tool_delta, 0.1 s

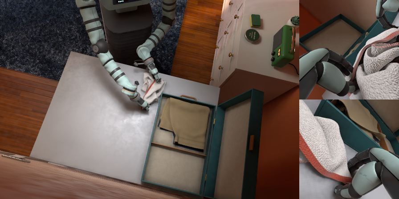R 55 1481 446, 0 100 0, 81 0 -58, 40, tips 13 13 104, 18 66 105, 4 66 105. L 141 1455 618, 32 82 -47, -47 57 67, 19, tips 13 -26 103, 18 -55 104, 4 -59 104. Base. Camera 1495, 6 95 31, 100 -7 0

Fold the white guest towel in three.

R500500500500500500493t500508499i500494499m500497499 L500500500500500500498t500495499i500504499m500502500 B500500500
